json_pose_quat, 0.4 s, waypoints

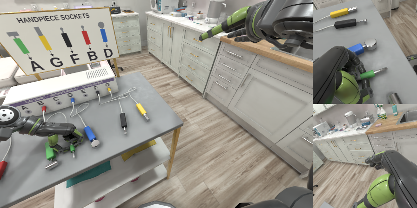R 443 -274 1216, 80 32 -50, 42 -90 8, 96, tips 15 -12 123, 21 106 124, 4 106 125, -13 107 122, -28 104 102. L 398 242 845, -39 -16 -91, -38 92 0, 2, tips 18 -34 105, 19 -58 106, 6 -44 71, -9 -40 63, -21 -39 57. Base. Camera 101 -19 1307, 70 -17 -69, -23 -97 0
{"right": {"position": [0.443, -0.274, 1.216], "rotation": [0.071, -0.840, -0.206, -0.496], "gripper": 0.096, "thumb": [0.015, -0.012, 0.123], "index": [0.021, 0.106, 0.124], "middle": [0.004, 0.106, 0.125], "ring": [-0.013, 0.107, 0.122], "little": [-0.028, 0.104, 0.102]}, "left": {"position": [0.398, 0.242, 0.845], "rotation": [0.214, 0.189, -0.957, 0.043], "gripper": 0.002, "thumb": [0.018, -0.034, 0.105], "index": [0.019, -0.058, 0.106], "middle": [0.006, -0.044, 0.071], "ring": [-0.009, -0.040, 0.063], "little": [-0.021, -0.039, 0.057]}, "base": [0.000, 0.000, 0.000]}

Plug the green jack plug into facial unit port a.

{"right": {"position": [0.443, -0.273, 1.216]}, "left": {"position": [0.399, 0.247, 0.872], "rotation": [0.231, 0.238, -0.942, 0.054], "gripper": 0.000, "thumb": [0.018, -0.037, 0.104], "index": [0.019, -0.054, 0.106], "middle": [0.006, -0.044, 0.066], "ring": [-0.010, -0.040, 0.059], "little": [-0.020, -0.039, 0.053]}}
